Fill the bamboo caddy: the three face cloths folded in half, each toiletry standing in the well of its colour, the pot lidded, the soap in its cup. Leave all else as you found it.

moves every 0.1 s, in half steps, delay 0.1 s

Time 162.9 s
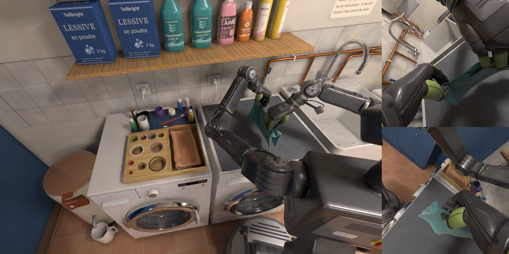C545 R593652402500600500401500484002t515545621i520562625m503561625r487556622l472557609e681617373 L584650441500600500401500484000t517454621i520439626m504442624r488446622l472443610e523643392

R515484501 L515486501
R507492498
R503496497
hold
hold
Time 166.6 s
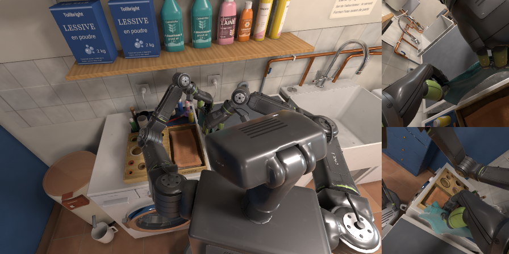C545 R519651390500600500401500483002t516545621i520562625m503561625r487556622l472557609e606616361 L510648428500600500401500483000t517454621i520439626m504442624r488446622l472443610e449642379

hold
hold
hold
hold
hold
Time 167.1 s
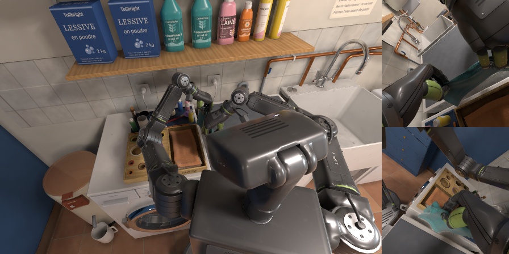C545 R518651390500600500401500483002t516545621i520562625m503561625r487556622l472557609e606616361 L509648428500600500401500483000t517454621i520439626m504442624r488446622l472443610e448642379

hold
hold
hold
R497500497 L497500497
R492504497 L492504497
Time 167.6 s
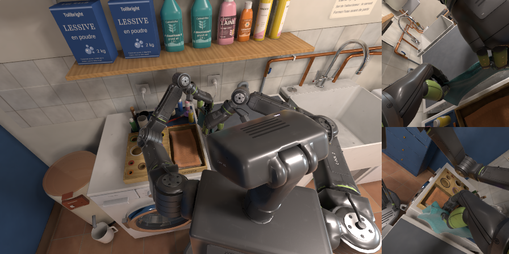C545 R518651390500600500401500483002t516545621i520562625m503561625r487556622l472557609e605616361 L509649428500600500401500483000t517454621i520439626m504442624r488446622l472443610e448642379

R489506496 L486506497
R483508494 L482508496
R479512494 L479512494
R477514494500502500500 L476516496500502500500
R477516494 L476516496
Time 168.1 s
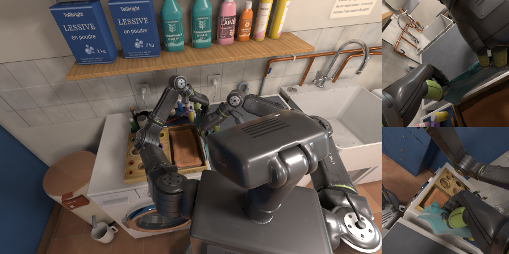C545 R513654389500600500401500483002t516545621i520562625m503561625r487556622l472557609e601618362 L503652428500600500401500483000t517454621i520439626m504442624r488446622l472443610e444644376

R477516494 L477516494
R476516491e480496503 L477516494
R477516492e480482501 L477516494
R477516492 L477518494
R477518492 L475520493
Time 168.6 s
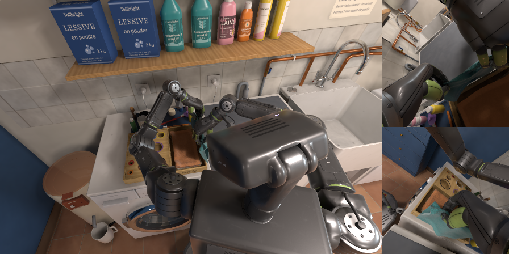C545 R506659389500600500401500484002t515545621i520562625m503561625r487556622l472557609e597616363 L497657427500600500401500484000t517454621i520439626m504442624r488446622l472443610e440646373

R477514494 L477514494
R479520493 L477520494
R479518493 L477518494
R477516492 L477518494
R476516491 L477518494
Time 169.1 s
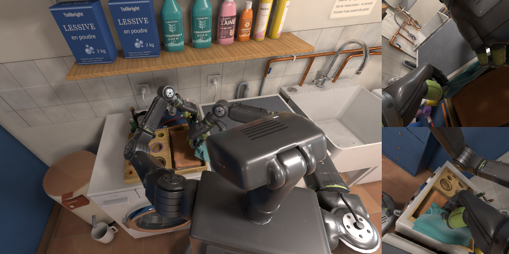C545 R499665387500600500401500484002t515545621i520562625m503561625r487556622l472557609e591620363 L489663425500600500401500484000t517454621i520439626m504442624r488446622l472443610e434650368

R477516492 L477516494
R477516492 L475514493
R476514491 L475514493
R475514493 L474516495
R475514493 L474514495
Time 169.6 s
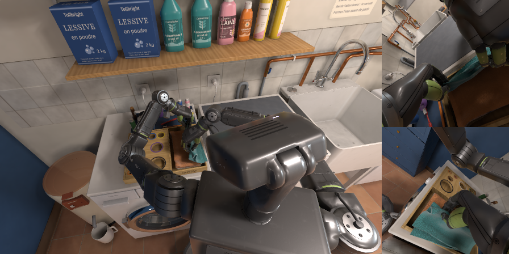C545 R492670386500600500401500484002t515545621i520562625m503561625r487556622l472557609e584622363 L482668424500600500401500484000t517454621i520439626m504442624r488446622l472443610e429651363

R477512492 L477512494
R482508491 L481510495
R488506493 L487506495
R493504495 L491504497
R498500495
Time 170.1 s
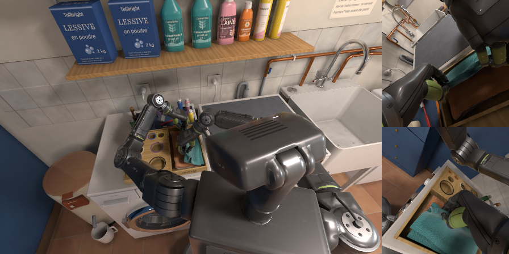C545 R487673385500600500401500484002t515545621i520562625m503561625r487556622l472557609e579624363 L477671423500600500401500484000t517454621i520439626m504442624r488446622l472443610e426651360

hold
hold
R495500496 L496500499
R489504496 L491504497
R487506495 L486508497
R485508495 L484510496
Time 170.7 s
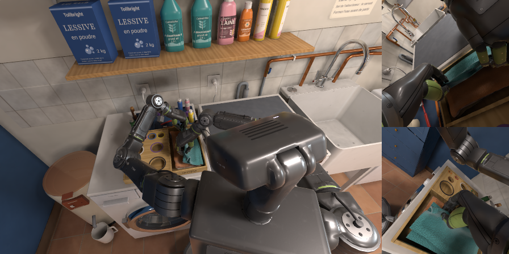C545 R485674385500600500401500484002t515545621i520562625m503561625r487556622l472557609e577625363 L475672423500600500401500484000t517454621i520439626m504442624r488446622l472443610e425651359

R483510494 L484512496
R483510494 L484512496
R485512495 L485512495
R486512493 L485512495
R488510493 L489510496
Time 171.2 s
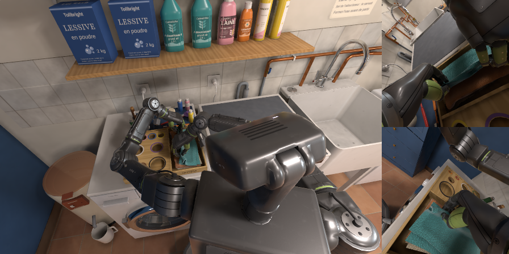C545 R480678385500600500401500484002t515545621i520562625m503561625r487556622l472557609e572628362 L470676423500600500401500484000t517454621i520439626m504442624r488446622l472443610e423652356

R491508495 L491508497500500500500
R497504497 L494504498
R501500496
hold
hold
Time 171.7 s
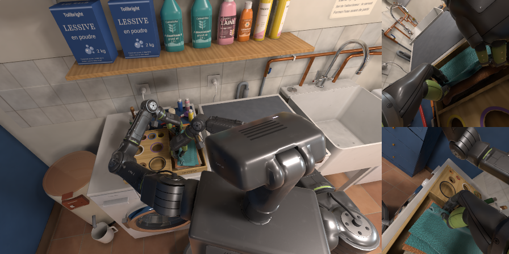C545 R478680384500600500401500484002t515545621i520562625m503561625r487556622l472557609e571628362 L468678423500600500401500484000t517454621i520439626m504442624r488446622l472443610e422652355

R501496496t504523488i501481493m501489496 L501496498t502477488i500520492m500506498
R499496496t503521490i501483494m501490496 L499496497t501481491i500518494m500505499
Rt502514494i500486496m501492497r501500500l500501500 L499496497t500488495i499514495m500504499r500498500l500499500
R499496497t500499500i499494498m501498498r500504500l500505500 L499496497t498503500i499505498m500499500r500494500l500495500
R499494497t499489502i500499499m500501499r500506500l500507500 L499494497t497512502i499500499m500496500r500492500l500494500
